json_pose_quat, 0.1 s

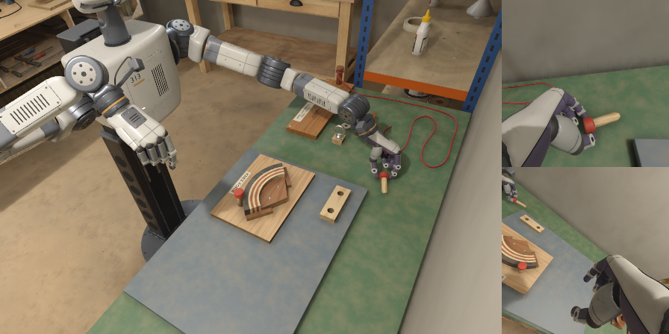R 433 -264 314, 0 0 -100, 100 0 0, 31, tips 15 15 124, 15 79 126, 7 44 74, -10 40 66, -21 39 60. L 822 200 18, 15 -38 -91, -93 -36 0, 13, tips 15 -28 125, 15 -68 125, 6 -43 74, -10 -41 66, -22 -39 60. Base. Camera 950 -604 831, -44 56 -70, 84 54 -10
{"right": {"position": [0.433, -0.264, 0.314], "rotation": [0.001, 0.708, 0.706, 0.001], "gripper": 0.031, "thumb": [0.015, 0.015, 0.124], "index": [0.015, 0.079, 0.126], "middle": [0.007, 0.044, 0.074], "ring": [-0.010, 0.040, 0.066], "little": [-0.021, 0.039, 0.060]}, "left": {"position": [0.822, 0.200, 0.018], "rotation": [0.115, 0.808, -0.552, 0.172], "gripper": 0.013, "thumb": [0.015, -0.028, 0.125], "index": [0.015, -0.068, 0.125], "middle": [0.006, -0.043, 0.074], "ring": [-0.010, -0.041, 0.066], "little": [-0.022, -0.039, 0.060]}, "base": [0.000, 0.000, 0.000]}

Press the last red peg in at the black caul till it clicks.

{"right": {"ring": [-0.010, 0.041, 0.065], "little": [-0.021, 0.039, 0.059]}, "left": {"position": [0.822, 0.200, 0.031], "gripper": 0.000, "thumb": [0.016, -0.036, 0.122], "index": [0.016, -0.059, 0.123], "middle": [0.006, -0.044, 0.073], "ring": [-0.010, -0.041, 0.065], "little": [-0.021, -0.039, 0.059]}}
